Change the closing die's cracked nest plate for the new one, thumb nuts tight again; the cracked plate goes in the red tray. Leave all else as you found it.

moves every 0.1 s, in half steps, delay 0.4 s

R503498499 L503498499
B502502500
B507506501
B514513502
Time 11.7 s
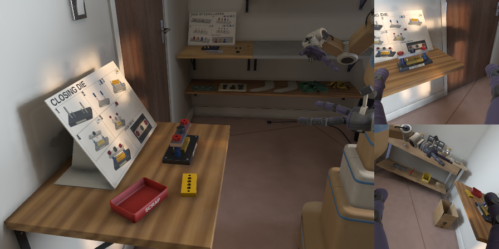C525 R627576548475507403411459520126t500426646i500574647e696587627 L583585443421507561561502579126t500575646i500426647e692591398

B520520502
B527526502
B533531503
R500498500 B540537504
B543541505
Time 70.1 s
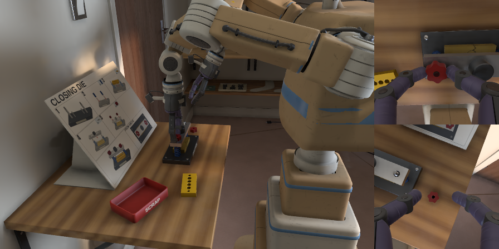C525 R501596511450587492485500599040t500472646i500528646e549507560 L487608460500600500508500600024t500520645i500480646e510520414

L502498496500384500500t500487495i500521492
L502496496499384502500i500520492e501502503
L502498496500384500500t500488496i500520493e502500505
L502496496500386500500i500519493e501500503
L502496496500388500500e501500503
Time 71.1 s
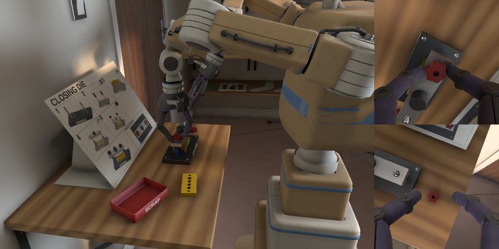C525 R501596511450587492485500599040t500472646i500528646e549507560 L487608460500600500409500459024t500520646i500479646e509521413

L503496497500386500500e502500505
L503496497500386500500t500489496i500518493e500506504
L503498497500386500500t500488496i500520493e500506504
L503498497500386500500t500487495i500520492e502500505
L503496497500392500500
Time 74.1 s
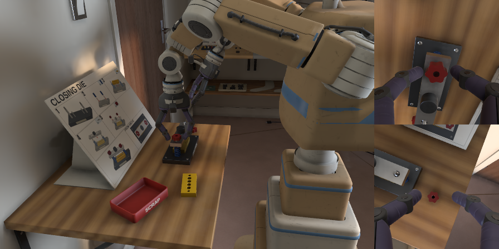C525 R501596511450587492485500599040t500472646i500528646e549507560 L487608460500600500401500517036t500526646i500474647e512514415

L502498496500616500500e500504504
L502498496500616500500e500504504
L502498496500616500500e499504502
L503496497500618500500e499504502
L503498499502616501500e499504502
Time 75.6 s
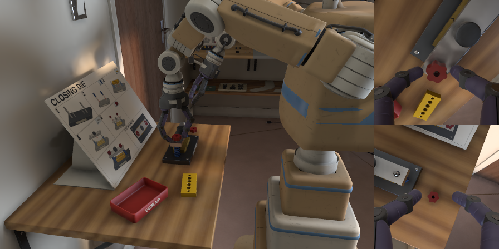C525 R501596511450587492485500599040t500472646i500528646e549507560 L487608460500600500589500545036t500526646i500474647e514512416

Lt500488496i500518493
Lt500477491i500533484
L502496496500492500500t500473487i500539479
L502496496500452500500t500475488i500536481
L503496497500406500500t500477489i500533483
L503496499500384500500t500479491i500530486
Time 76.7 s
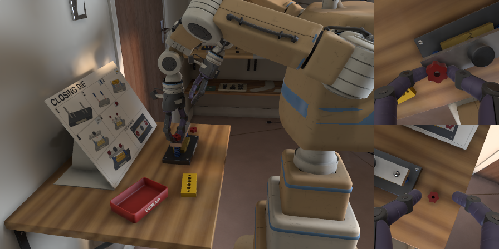C525 R501596511450587492485500599040t500472646i500528646e549507560 L487608460500600500532500595023t500520645i500481646e511516415

L502496496499380502500i500523491e499506502
L502496496499380502500t500485494e502500505
L502496496500380500500i500522491e502500505
L502496496500378500500t500486495e502500505
L502498496500378500500i500521492e501502503
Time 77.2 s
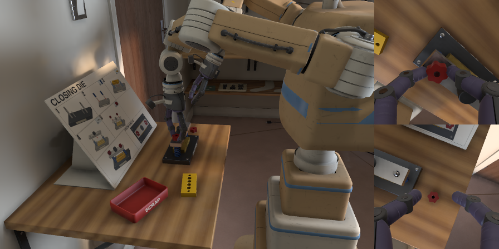C525 R501596511450587492485500599040t500472646i500528646e549507560 L487608460500600500430500571024t500521645i500481646e509521413

L502496496499380502500e501502503
L502496496499380502500e501500503
L502498496500380500500t500487495i500521492e501500503
L502496496500380500500e501500503
L502496496500380500500t500488496i500519493e500506504
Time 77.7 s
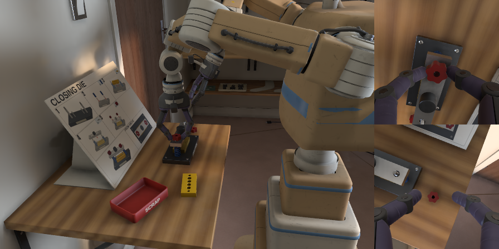C525 R501596511451587492485500599040t500472646i500528646e549507560 L487608460500600500404500471024t500520645i500480646e509521413

L502498496500378500500e500506504
L502498494500380500500t500489496e501500503
L502496496500380500500i500518493e501500503
L503496497500378500500e502500505
L503498497500380500500e500506504
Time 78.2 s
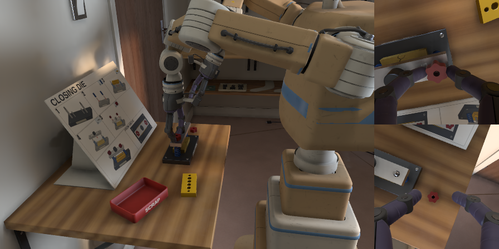C525 R501596511450587492485500599040t500472646i500528646e549507560 L487608460500600500472500404024t500520645i500480646e509521413

L503498497500388500500
L503496497500428500500
L502496496500472500500
L503498497
hold
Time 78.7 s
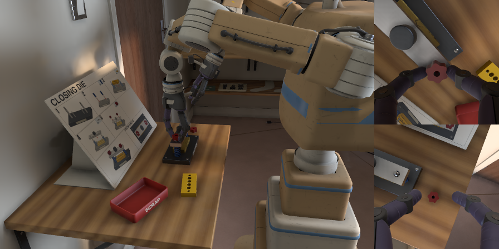C525 R501596511450586492485500599040t500472646i500528646e549507560 L487608460500600500578500438024t500521645i500480646e509522413

Lt500490497i500515495
L503496497500502500500t500497499i500505499
L503496497500508500500t500501500i500499500
L503498497500528500500t500503500i500497500
L502498496500550500500t500504500i500497500
L503498497500580500500e509482510
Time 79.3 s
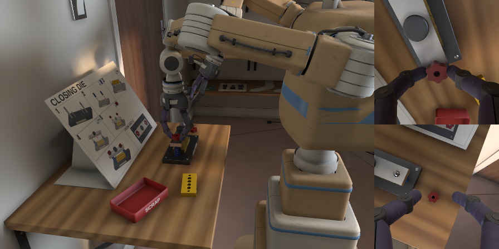C525 R501596511450587492485500599040t500472646i500528646e549507560 L487607460500600500585500448025t500521646i500480646e509522413

L503498497500602500500t500501500
L502496496500614500500i500498500
L501496498502616501500t500501500
L501498498500616500500t500501500i500498500
L502498496500616500500
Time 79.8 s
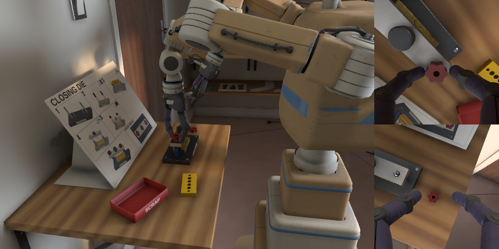C525 R501596511450587492485500599040t500472646i500528646e549507560 L487608460500600500545500411032t500525646i500477647e510519414

L502496496500616500500e506492507
L503496497501616498500
L503498499501616498500e501502503
L502498496500616500500e499506502
L502498496502614501500e497506501
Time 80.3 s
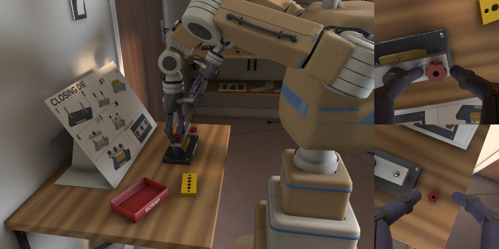C525 R501596511450587492485500599040t500472646i500528646e549507560 L487608460500600500445500416035t500526646i500475647e512514415

L502496496500616500500e499504502
L503498497500616500500e500504504
L503498499500616500500e502502505
L503496499500614500500e501502503
L502496496500614500500e500502500
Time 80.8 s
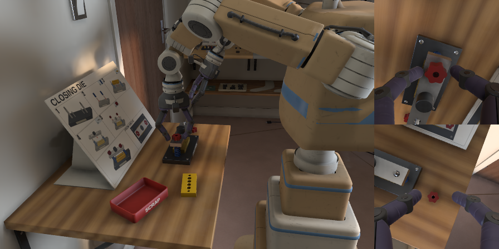C525 R501596511450586492485500599040t500472646i500528646e549507560 L487607460500600500400500506035t500526646i500474647e512514415

L502498496500616500500e500502500
L502498496500616500500e499504502
L503498499501616498500e499506502
L503498499501616498500e499506502
L503498497502616501500e500500500
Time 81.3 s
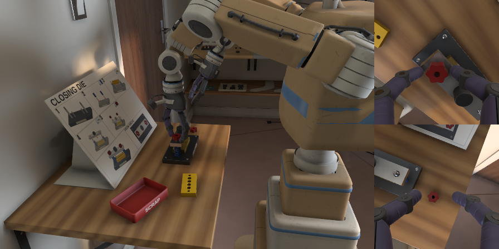C525 R501596511450587492485500599040t500472646i500528646e549507560 L487607460500600499446500584035t500526646i500474647e512514415

L502496496502614501500e500500500
L502496496500618500500e499504502
L503498499500608500500
L503498499500570500500
L503498497500528500500
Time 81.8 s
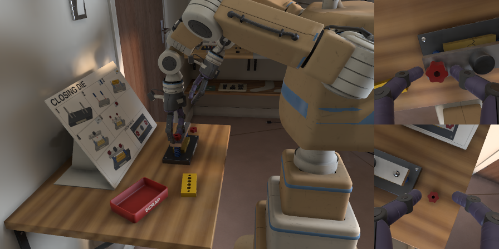C525 R501596511450587492485500599040t500472646i500528646e549507560 L487607460500600500555500584035t500526646i500474647e512514415

hold
hold
Lt500496500i500505500
hold
Lt500496500i500505500
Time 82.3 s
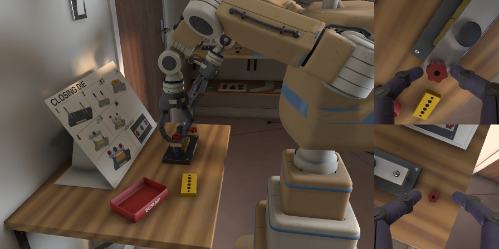C525 R501596511450587492485500599040t500472646i500528646e549507560 L487608460500600500589500545035t500526646i500474647e513513415

Li500505499
Lt500489496i500517493
Lt500480492i500529486
L501498498500492500500t500479491i500530485
L503496499500452500500i500529487
L503496499502408501500
L503496499502384501500i500528487
L501496498500378500500t500481492
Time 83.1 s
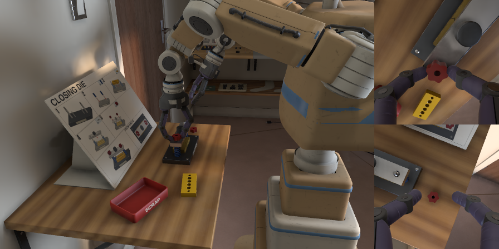C525 R501596511450587492485500599040t500472646i500528646e549507560 L487608460500600500589500546023t500521645i500481645e513513415

L501496498500380500500t500481493i500527488
L501496498499380502500
L501496498499376502500t500482493e498518506
L501496498500380500500i500526489e501506507
L501496498500378500500t500484494i500525490e502500505
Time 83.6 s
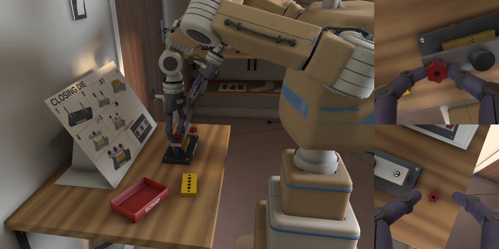C525 R501596511450587492485500599040t500472646i500528646e549507560 L487608460500600500522500598023t500521645i500481646e510519413

L499496497500378500500i500524490e502502505
L499496497500378500500t500485494i500523490e502502505
L502496496499378502500t500486495i500522491e502500505
L502496496499378502500t500487496i500521492e500504504
L500496496500376500500e502500505
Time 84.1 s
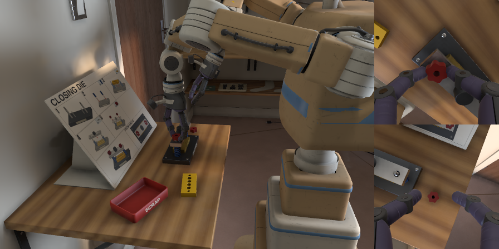C525 R501596511450587492485500599040t500472646i500528646e549507560 L487608460500600500423500564023t500520645i500480646e509520414

L500496496500376500500t500488495i500520492
L502496496500376500500t500489496i500519493e501502503
L502498496500380500500t500491496i500517494e501500503
L502496496500378500500t500491497i500516495e501500503
L502496496500376500500i500515495e501500503
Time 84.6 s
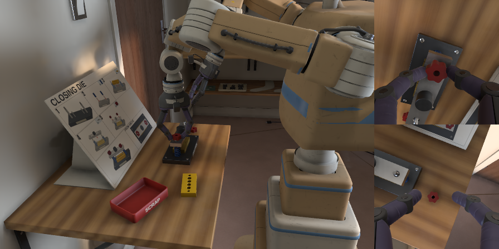C525 R501596511450587492485500599040t500472646i500528646e549507560 L487607460500600500408500460024t500520646i500480646e509521414

L502498496500380500500i500516494e501502503
L502496496499380502500t500490496e500506504
L502496496500380500500e499506502
L503498497500376500500e501500503
L503498497500386500500t500488496i500517494
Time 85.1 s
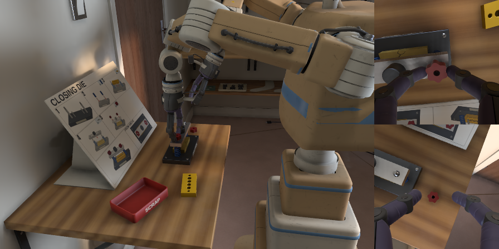C525 R501596511450587492485500599040t500472646i500528646e549507560 L487607460500600500483500401024t500521646i500480646e509520413

L503496497500428500500t500486495i500520492
L502496496500472500500i500521492
hold
Li500520492
Lt500489497i500515495
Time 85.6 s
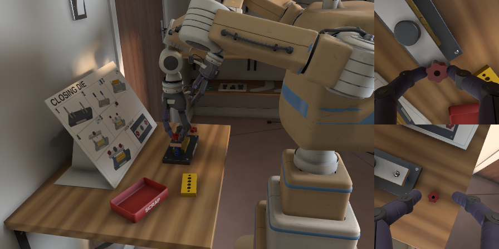C525 R501596511450587492485500599040t500472646i500528646e549507560 L487607460500600500579500438024t500521645i500481646e509521413

L503498497500504500500t500496499i500505499
L503498497500510500500t500501500i500499500
L503498497500528500500t500503500i500497500e505488504
L503498497502550501500t500504500i500497500
L503496497502578501500
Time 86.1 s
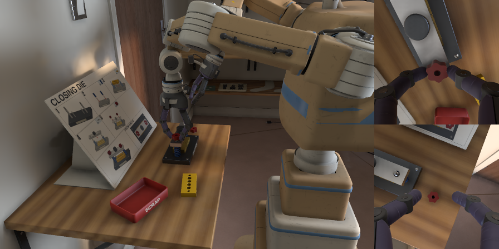C525 R501596511450587492485500599040t500472646i500528646e549507560 L487607460500600500586500449024t500521646i500481646e509522413

L502496496500602500500t500501500
L503496499500614500500
L503498499501612498500i500498500
L503498499501614498500
L502496496500616500500t500501500i500498500
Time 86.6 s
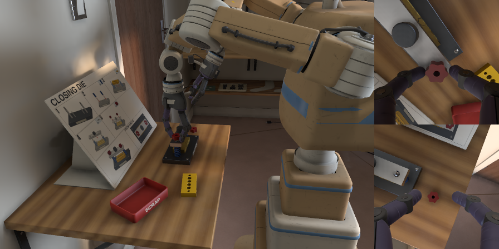C525 R501596511450587492485500599040t500472646i500528646e549507560 L487607460500600500554500416032t500525646i500477646e510518414

L503496497502616501500e505492504
L503496499502614501500i500499500e499504502
L503498499500614500500e497510501
L502498496500616500500
L502498496500616500500e502500505
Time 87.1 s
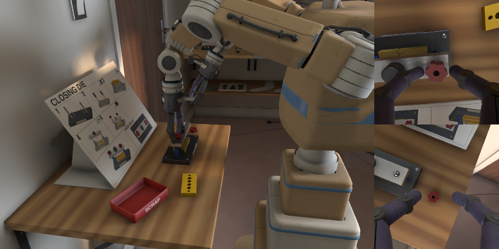C525 R501596511450587492485500599040t500472646i500528646e549507560 L487607460500600500455500410034t500526646i500475647e512513415

L502498496500616500500e498508504
L503498499500614500500
L503498497500616500500e501502503
L503496497500614500500e497508501
L502498496500612500500
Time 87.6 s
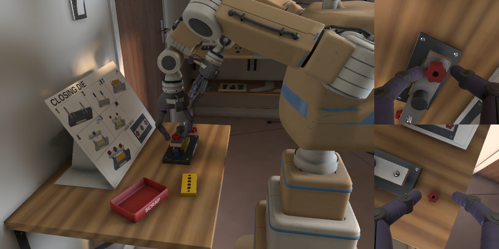C525 R501596511450586492485500599040t500472646i500528646e549507560 L487607460500600500400500492035t500526646i500475647e512514415

L501498498500614500500e501502503
L503498499500616500500e499506502
L503498497501616498500e498506499
L502496496501614498500e500502500
L502496496502616501500e499502502
